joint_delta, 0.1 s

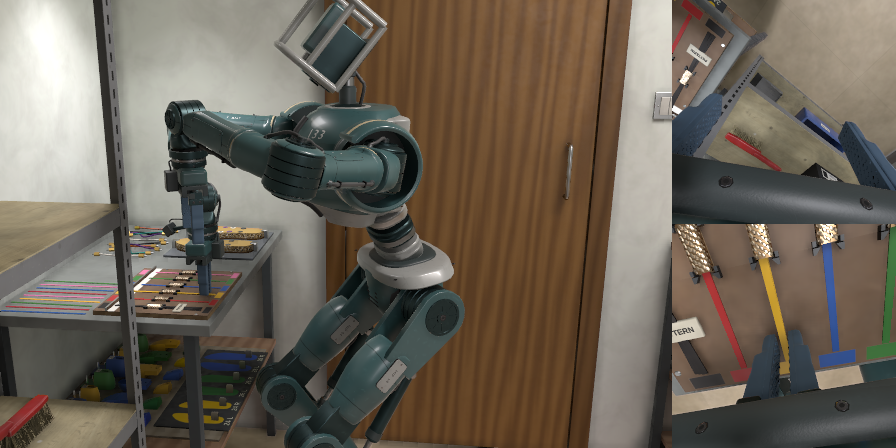R joints 99 24 -120 117 -94 62 -62, 348 -71 26, 0 0 -100, -44 -90 0, 10. L joints 101 44 -84 112 -77 100 -110, 401 162 231, 0 0 -100, 0 100 0, 110. Torso joints 264. Base. Camera 582 1465 582, -33 -91 -26, -94 34 0

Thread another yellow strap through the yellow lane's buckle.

R500500500501500500501505 B500500500
